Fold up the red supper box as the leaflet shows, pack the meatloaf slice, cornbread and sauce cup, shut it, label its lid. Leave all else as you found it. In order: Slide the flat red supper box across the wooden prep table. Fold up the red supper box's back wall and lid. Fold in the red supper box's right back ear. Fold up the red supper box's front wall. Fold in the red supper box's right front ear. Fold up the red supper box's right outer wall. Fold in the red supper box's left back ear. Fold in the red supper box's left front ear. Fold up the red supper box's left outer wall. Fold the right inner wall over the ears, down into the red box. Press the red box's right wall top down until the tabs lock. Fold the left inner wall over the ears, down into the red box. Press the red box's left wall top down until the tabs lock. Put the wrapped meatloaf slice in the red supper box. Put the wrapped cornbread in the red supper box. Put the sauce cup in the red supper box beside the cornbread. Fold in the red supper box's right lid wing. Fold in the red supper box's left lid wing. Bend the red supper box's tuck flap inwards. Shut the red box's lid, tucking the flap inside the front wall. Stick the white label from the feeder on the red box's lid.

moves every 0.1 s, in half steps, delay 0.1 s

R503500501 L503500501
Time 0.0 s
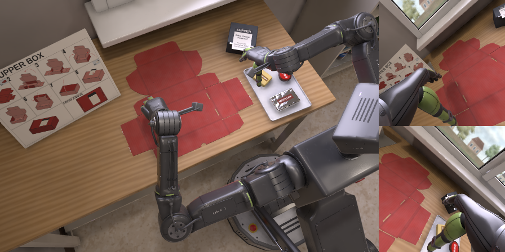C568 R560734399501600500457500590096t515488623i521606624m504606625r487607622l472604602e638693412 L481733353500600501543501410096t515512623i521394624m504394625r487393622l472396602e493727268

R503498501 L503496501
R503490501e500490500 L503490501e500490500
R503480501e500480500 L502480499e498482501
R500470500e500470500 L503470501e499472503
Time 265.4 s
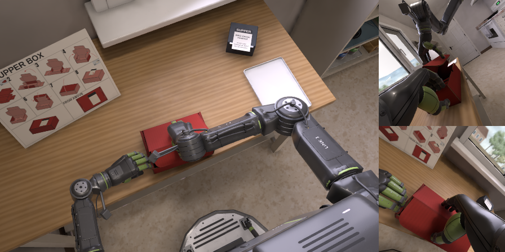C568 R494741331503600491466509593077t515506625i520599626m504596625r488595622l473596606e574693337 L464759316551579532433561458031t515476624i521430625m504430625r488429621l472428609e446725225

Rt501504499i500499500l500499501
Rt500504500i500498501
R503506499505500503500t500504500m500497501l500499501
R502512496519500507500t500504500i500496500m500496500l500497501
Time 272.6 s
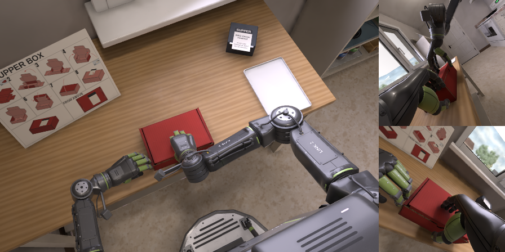C568 R494756329499600504467496594068t515509625i521590626m504593625r488588622l472588609e574702333 L464761315550581531431559457031t515476624i521431625m504430625r488429621l472428609e446725224

R503516499493500497500i500495500m500498501
R503514499495500497500m500497500
R503512499
Rm500496500
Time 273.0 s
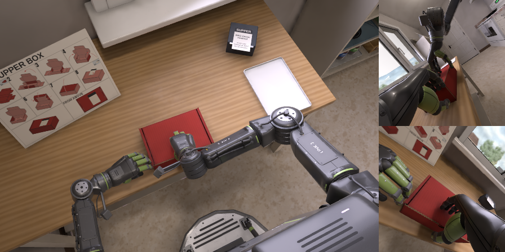C568 R494757329500600501467499594065t515509625i521585625m504592625r488585622l472588609e574702333 L464761315550581531431559457031t515476624i521431625m504430625r488429621l472428609e446725224

hold
R504512497
Rm500496501
Ri501500500
R504510497m500495501 L500498500
R504502497 L496486498
R504490495e499488506 L491474496499500502500
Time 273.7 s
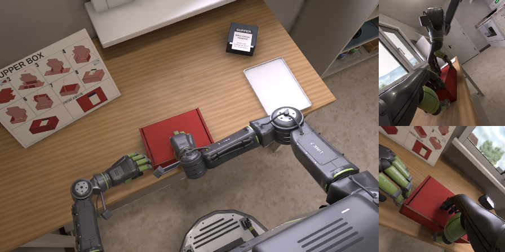C568 R494757329500600501467499594064t515509625i521584625m504591625r488585622l472588609e574702333 L464760315550581531431559457031t515476624i521431625m504430625r488429621l472428609e445724224

R506476496m500495500 L487466499498500504500
R509464500 L487458505497502505500
R515454500m500498499 L482450514493506510500
R522448501m500498500 L480444524491510515500
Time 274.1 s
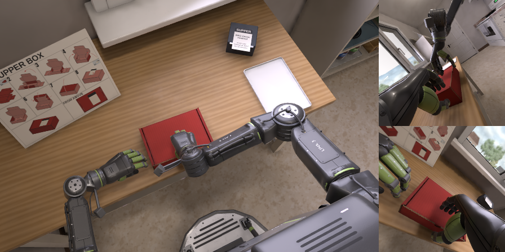C568 R496750329500600500467500594061t515509625i522584625m504586625r488585622l472588609e575698335 L460751316546584528428554457031t515476624i521431625m504430625r488429621l472428609e441720225

R524446500i499500500 L478442527490512517500
R522448499 L479444526492510516500
R514468498e508480511 L489466515496506509500
R505488498
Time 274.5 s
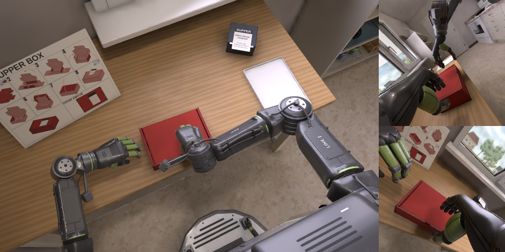C568 R500740329500600500467500594061t515509625i521584625m504584626r488585622l472588609e578694338 L455741321539590520420544460031t515476624i521431625m504430625r488429621l472428609e437713235

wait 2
R503500499 L503498499
hold
L503498499
L504498497
